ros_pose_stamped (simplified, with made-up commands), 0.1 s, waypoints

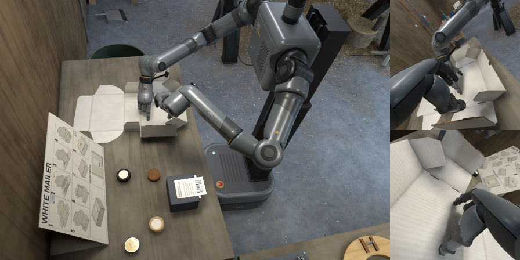R 576 -32 15, 1 2 -100, 23 97 2, 67, tips 17 -12 122, 28 100 125, 6 44 75, -13 41 67. L 497 107 166, 3 -15 -99, -26 95 -15, 49, tips 17 -15 124, 26 -79 125, 6 -80 125, -15 -79 121. Base. Camera 580 927 1105, -16 -59 -79, -99 13 10
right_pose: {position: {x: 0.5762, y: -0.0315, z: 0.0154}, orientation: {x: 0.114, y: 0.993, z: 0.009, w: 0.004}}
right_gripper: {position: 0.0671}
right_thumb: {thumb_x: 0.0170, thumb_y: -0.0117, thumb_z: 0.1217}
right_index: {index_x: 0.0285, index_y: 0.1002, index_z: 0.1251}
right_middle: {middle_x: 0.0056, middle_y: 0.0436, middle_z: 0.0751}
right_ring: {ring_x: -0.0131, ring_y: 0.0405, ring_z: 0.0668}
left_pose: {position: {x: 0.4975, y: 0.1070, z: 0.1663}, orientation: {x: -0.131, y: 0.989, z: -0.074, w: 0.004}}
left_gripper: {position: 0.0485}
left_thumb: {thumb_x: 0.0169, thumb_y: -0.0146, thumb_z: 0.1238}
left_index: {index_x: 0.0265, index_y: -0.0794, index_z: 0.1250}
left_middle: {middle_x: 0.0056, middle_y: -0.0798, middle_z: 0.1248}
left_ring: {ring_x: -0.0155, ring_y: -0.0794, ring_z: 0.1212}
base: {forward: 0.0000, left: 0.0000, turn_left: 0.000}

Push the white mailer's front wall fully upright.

right_pose: {position: {x: 0.5752, y: -0.0346, z: -0.0001}, orientation: {x: 0.113, y: 0.994, z: 0.008, w: 0.003}}
right_gripper: {position: 0.0523}
right_thumb: {thumb_x: 0.0157, thumb_y: -0.0055, thumb_z: 0.1226}
right_index: {index_x: 0.0276, index_y: 0.0882, index_z: 0.1272}
right_middle: {middle_x: 0.0056, middle_y: 0.0442, middle_z: 0.0746}
right_ring: {ring_x: -0.0130, ring_y: 0.0398, ring_z: 0.0663}
left_pose: {position: {x: 0.4711, y: 0.0867, z: 0.1632}, orientation: {x: -0.272, y: 0.961, z: -0.054, w: 0.009}}
left_gripper: {position: 0.0786}
left_thumb: {thumb_x: 0.0169, thumb_y: 0.0034, thumb_z: 0.1238}
left_index: {index_x: 0.0285, index_y: -0.0964, index_z: 0.1250}
left_middle: {middle_x: 0.0056, middle_y: -0.0968, middle_z: 0.1248}
left_ring: {ring_x: -0.0175, ring_y: -0.0964, ring_z: 0.1212}
